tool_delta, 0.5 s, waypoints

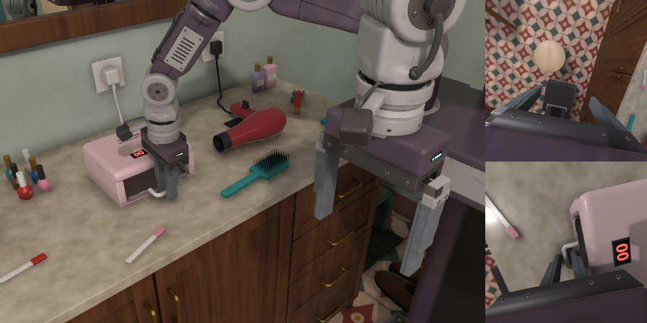R -169 594 802, -5 100 6, -65 -8 76, 24. L 139 347 385, 0 100 0, -65 0 76, 110. Camera 1414, 0 54 84, 100 0 0

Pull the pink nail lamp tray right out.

R501501500500501500484 L500500500
